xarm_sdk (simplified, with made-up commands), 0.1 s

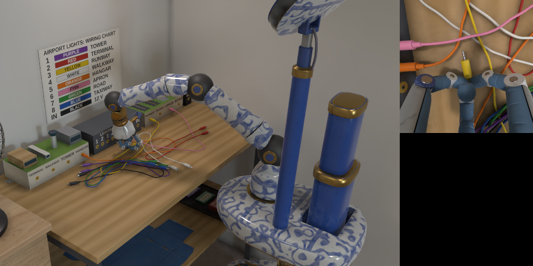R 626 122 14, 3 -30 -95, -82 53 -20, 10, tips 0 -5 131, 11 9 131, 18 -10 95. Base. Camera -513 1339 960, 49 -74 -46, -82 -57 4
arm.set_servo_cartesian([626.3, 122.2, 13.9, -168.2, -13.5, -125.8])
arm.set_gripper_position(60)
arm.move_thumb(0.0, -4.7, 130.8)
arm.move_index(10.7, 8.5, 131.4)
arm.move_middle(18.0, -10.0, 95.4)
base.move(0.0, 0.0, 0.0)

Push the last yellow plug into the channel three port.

arm.set_servo_cartesian([604.8, 112.2, 33.6, -169.1, -14.1, -140.6])
arm.set_gripper_position(0)
arm.move_thumb(0.0, -0.5, 127.6)
arm.move_index(8.6, 4.5, 129.6)
arm.move_middle(17.5, -10.4, 95.2)
base.move(0.2, 0.0, 0.0)
